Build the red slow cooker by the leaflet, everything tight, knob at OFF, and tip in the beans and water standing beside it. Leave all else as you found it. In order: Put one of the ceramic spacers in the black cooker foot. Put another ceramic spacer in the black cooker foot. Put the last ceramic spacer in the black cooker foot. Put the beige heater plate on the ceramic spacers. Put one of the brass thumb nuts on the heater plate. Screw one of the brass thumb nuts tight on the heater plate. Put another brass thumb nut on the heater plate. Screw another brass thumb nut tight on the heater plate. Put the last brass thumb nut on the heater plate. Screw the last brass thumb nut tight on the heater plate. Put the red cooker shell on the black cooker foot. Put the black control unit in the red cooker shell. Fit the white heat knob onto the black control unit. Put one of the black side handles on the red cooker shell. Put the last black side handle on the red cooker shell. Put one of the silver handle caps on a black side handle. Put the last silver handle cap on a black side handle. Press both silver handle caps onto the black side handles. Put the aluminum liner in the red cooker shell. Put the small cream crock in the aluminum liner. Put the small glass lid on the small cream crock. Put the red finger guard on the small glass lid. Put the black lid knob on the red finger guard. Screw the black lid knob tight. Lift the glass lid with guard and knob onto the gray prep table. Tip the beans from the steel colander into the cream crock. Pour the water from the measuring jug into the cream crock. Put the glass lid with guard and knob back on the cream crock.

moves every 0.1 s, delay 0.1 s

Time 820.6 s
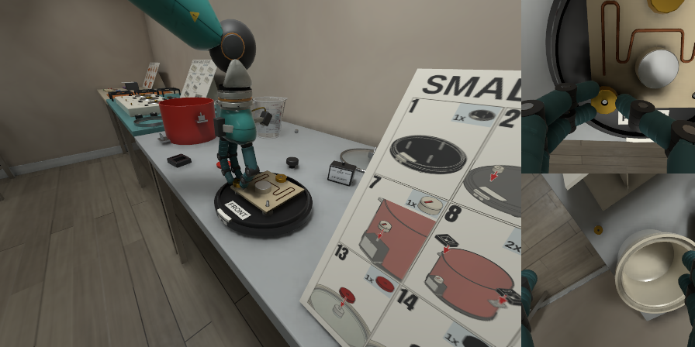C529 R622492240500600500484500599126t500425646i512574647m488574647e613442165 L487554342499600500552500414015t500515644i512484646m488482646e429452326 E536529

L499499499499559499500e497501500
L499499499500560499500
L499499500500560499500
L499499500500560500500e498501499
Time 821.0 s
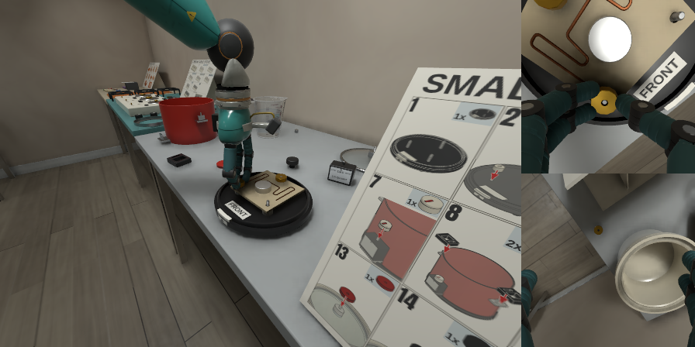C529 R622492240500600500484500599126t500425646i512574647m488574647e613442166 L487554341500600500467500405015t500515644i512484646m488482646e427453326 E536529

L499499500500560500500
L500500500500548499500t500494497i500505498m500506498
L500500500500526499500t500499500i500501500m500500501
L500499500500509500500t500501500i500498500m500498500
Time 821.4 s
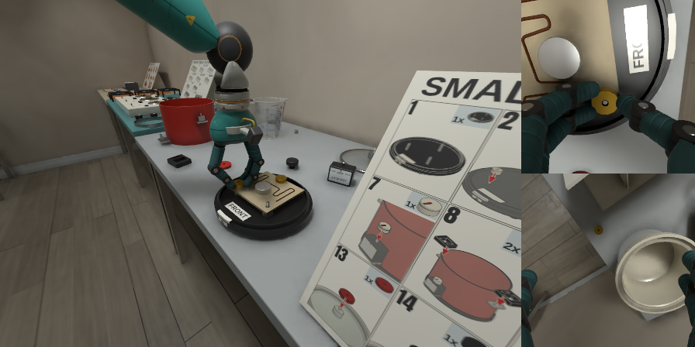C529 R622493240500600500484500599126t500425646i512574647m488574647e613442165 L486555341500600500412500453016t500516644i512484646m488482646e426455326 E536529

Lt500502500i500497500m500497500
L500500500500501500500t500503500i500496500m500496500
Lt500503500m500497500
Lm500499500
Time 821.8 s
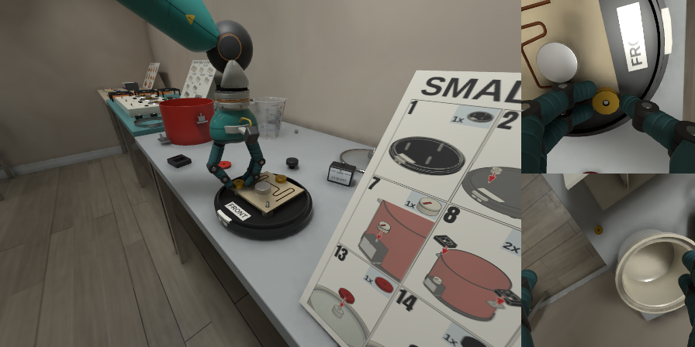C529 R622493240500600500484500599126t500425646i512574647m488574647e613442166 L486554341500600500410500457024t500520645i512480646m488478646e426455326 E536529

L500500500500498500500t500503500i500498500
L500499499500480500500t500503500i500497500m500499500e502496500
L500497499500456501500
L501497499500443501500t500502500
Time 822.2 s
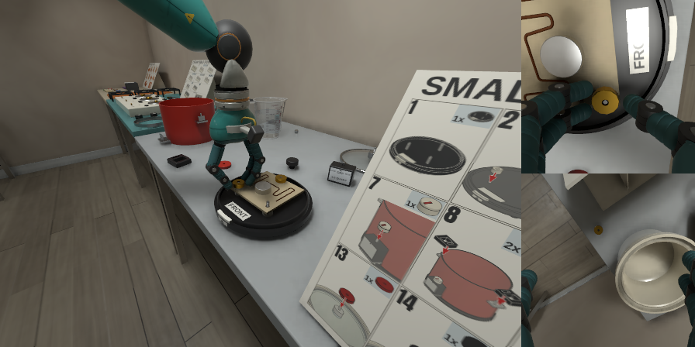C529 R622493240500600500484500599126t500425646i512574647m488574647e613442166 L486554341500600500420500440028t500523645i512478646m488477646e426454326 E536529

L502499499500441501500
L502500500500440500500e504496500
L501500500500440500500
L501500501500440501500
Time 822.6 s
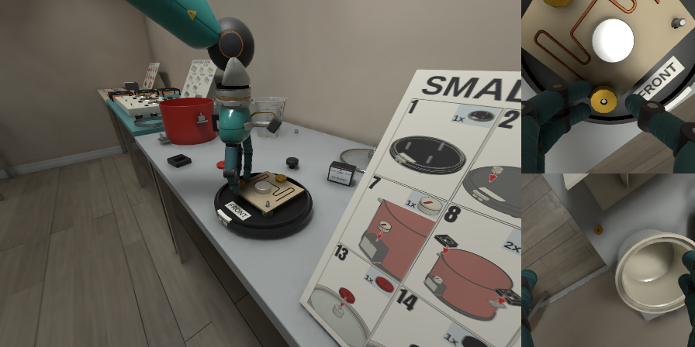C529 R622493240500600500484500599126t500425646i512574647m488574647e613442165 L487553341500600500495500400030t500524645i512477646m488477646e427453326 E536529

L501500501500440501500
L501500502501440501500e504496500
L501500502501440501500
L501500501500440500500
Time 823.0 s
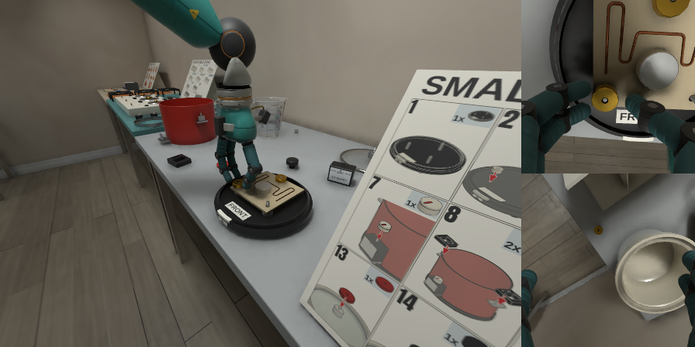C529 R622493240500600500484500599126t500425646i512574647m488574647e613442166 L487553342499600500581500441030t500524645i512477646m488477646e429452326 E536529

L500500501500440500500e502497500
L499500502500440501500
L500499502500440501500
L499499501500440500500
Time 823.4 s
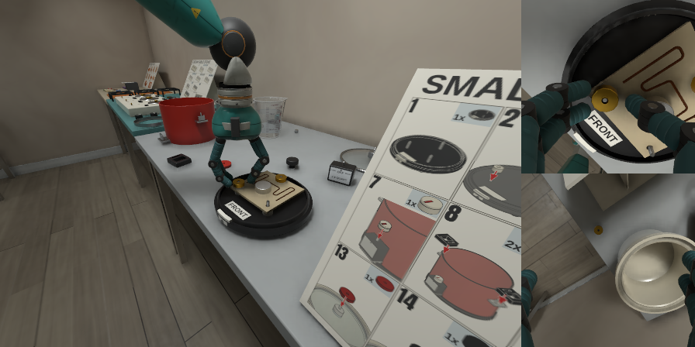C529 R622492240500600500484500599126t500425646i512574647m488574647e613442166 L487553342500600499597501526030t500524645i512477646m488477646e430451326 E536529

L499500501500440500500e503495499
L499500501500439501500
L499500501500440501500
L498501500500440501500
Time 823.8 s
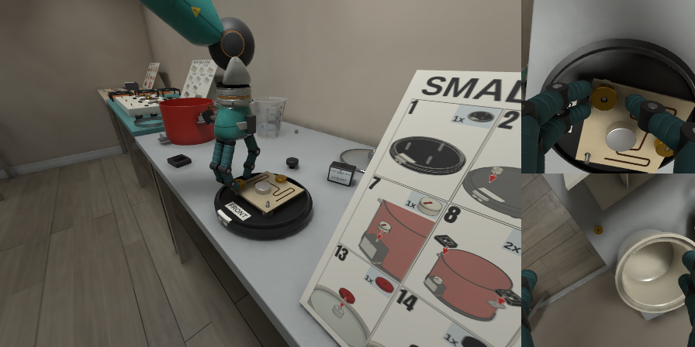C529 R622493240500600500484500599126t500425646i512574647m488574647e613442165 L487553343500600500551500586030t500524645i512477646m488477646e430449325 E536529

L498500500500440501500e503494499
L498499499500440501500
L499500499501440501500
L499502498500440501500
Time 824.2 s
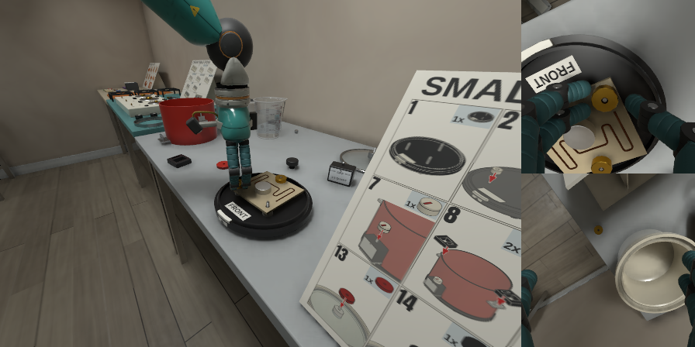C529 R622493240500600500484500599126t500425646i512574647m488574647e613442165 L486553342500600500465500594030t500524645i512477646m488477646e431448325 E536529

L499503499500440500500t500499500i500502500m500502500
L499502499500440500500t500496500i500504500m500504500e506494499
L500501498500442501500m500504500
L501500499500460500500t500496500i500504500m500504500
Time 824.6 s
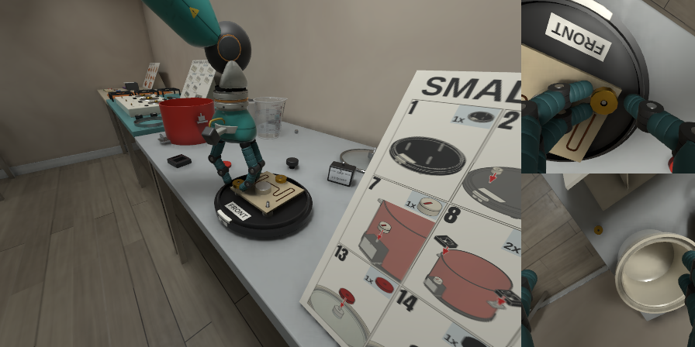C529 R622493240500600500484500599126t500425646i512574647m488574647e613442165 L486554342500600500403500523025t500521645i512480646m488479646e434445325 E536529

L499500500500483500500t500496500i500504500m500504500
L499500500t500497499m500503499
Lt500489496i500509497m500510497
L500500500500502500500t500481491i500515493m500516493
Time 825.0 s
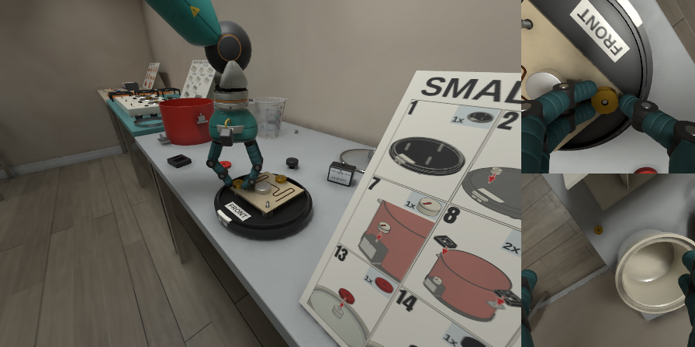C529 R622493240500600500484500599126t500425646i512574647m488574647e613442165 L486555342500600500400500509017t500517644i512483646m488482646e434445325 E536529

L500500500500520500500t500480491i500516493m500518493
L500499501500543500500t500481491i500516494m500518493
L500499501500556499500t500481491
L500499501500560499500i500515495
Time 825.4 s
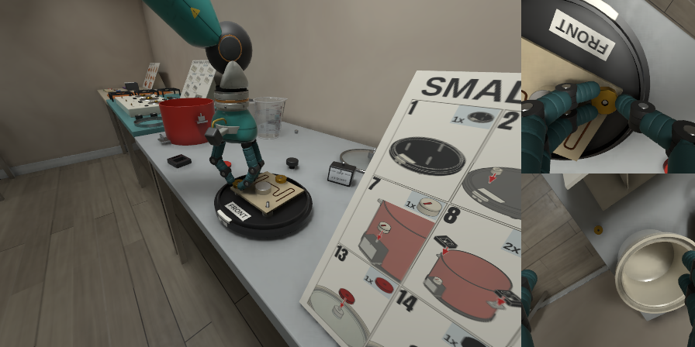C529 R622493240500600500484500599126t500425646i512574647m488574647e613442165 L486555342500600500412500548014t500515643i512485645m488483646e433446325 E536529

L501499501500560500500t500482492i500514495m500516494e498503501
L501499501500560500500t500484493i500513495
L501500500500560499500t500485493i500512495m500515494
L502499500500560499500t500486494i500511496m500514495e498503500
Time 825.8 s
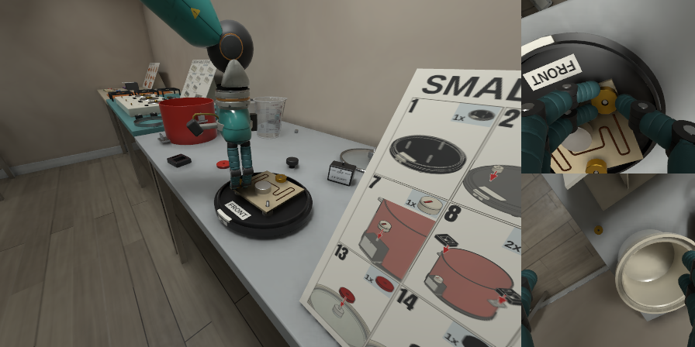C529 R622493240500600500484500599126t500425646i512574647m488574647e613442166 L486554342499600500480500598014t500515644i512485646m488483646e432448325 E536529

L502500500500560499500t500487495m500513495
L502500499500559500500i500510496
L502499499500560500500t500488495m500512495
L502499499499560500500t500488495i500509497m500511496e499502501
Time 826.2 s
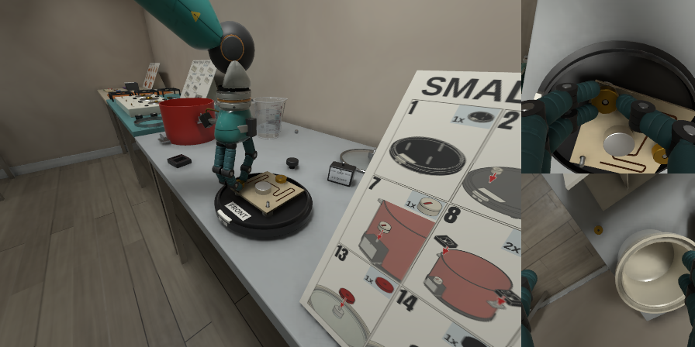C529 R622493240500600500484500599126t500425646i512574647m488574647e613442165 L487554342499600500571500570014t500516644i512485646m488484646e430451326 E536529

L502500499499560499500t500489496
L501500498500560499500i500508497m500510496
L501499498500560499500t500490496e498501499
L501500498500560500500
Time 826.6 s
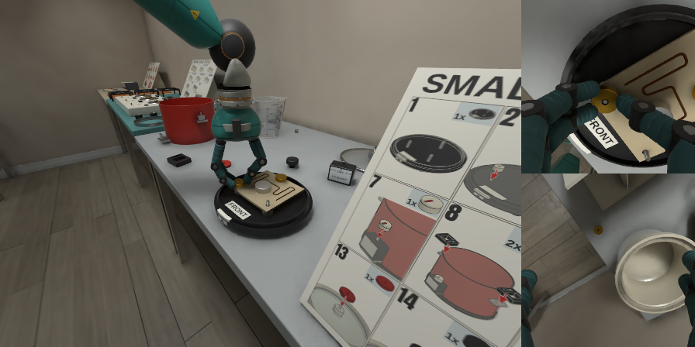C529 R622492240500600500484500599126t500425646i512574647m488574647e613442165 L487554342500600500600500501015t500516644i512484646m488484646e429451326 E536529

L501500498500560500500i500508497m500509497
L500500498500560499500t500491496i500507497e498502501
L499499498499560499500i500508497m500510496
L499499498499560500500
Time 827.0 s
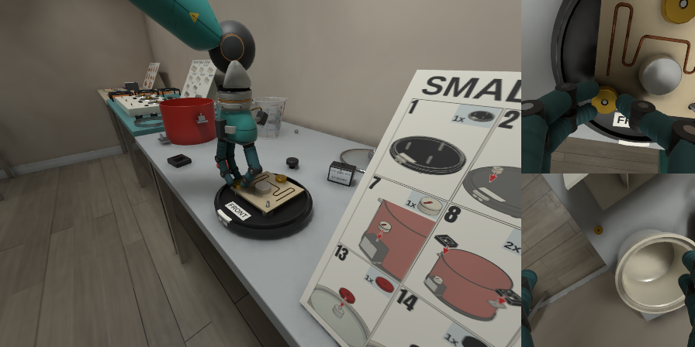C529 R622493240500600500484500599126t500425646i512574647m488574647e613442166 L487554341500600500564500423015t500515644i512484646m488483646e429452326 E536529

L499499498500560500500t500490496i500510497m500512496
L499499499500560499500t500489496e498500499
L499499499500559499500
L499499499500559499500t500490496
